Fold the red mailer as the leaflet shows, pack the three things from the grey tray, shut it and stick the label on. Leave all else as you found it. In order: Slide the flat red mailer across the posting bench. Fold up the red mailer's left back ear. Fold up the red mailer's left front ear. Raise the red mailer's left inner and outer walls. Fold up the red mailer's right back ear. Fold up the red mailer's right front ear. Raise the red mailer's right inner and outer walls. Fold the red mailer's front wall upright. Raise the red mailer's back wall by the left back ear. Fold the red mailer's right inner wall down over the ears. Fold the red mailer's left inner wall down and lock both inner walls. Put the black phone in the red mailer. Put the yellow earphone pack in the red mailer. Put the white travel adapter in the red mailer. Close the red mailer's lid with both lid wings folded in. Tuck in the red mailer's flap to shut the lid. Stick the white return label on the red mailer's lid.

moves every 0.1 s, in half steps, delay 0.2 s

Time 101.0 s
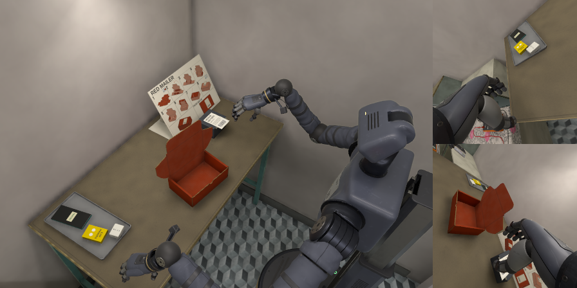C547 R541738514471595512406474477063t515508625i521586625m504586625r488586622l473588609e629756511 L450769352496599489597501478062t515492624i521414625m504415625r487414622l472412609e538742306

hold
hold
hold
hold
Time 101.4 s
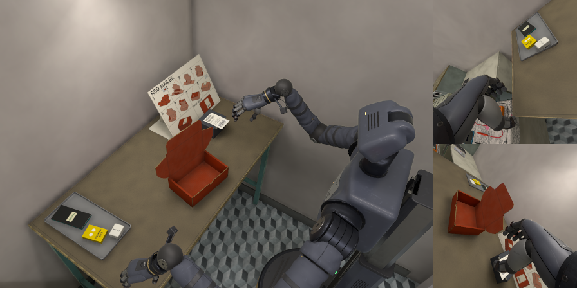C547 R541738514471595512406474477063t515508625i521586625m504586625r488586622l473588609e629756511 L451769349497599489599501486062t515492624i521414625m504415625r487414622l472412609e539742304

R502498499
R504498499
R504498499
hold
hold
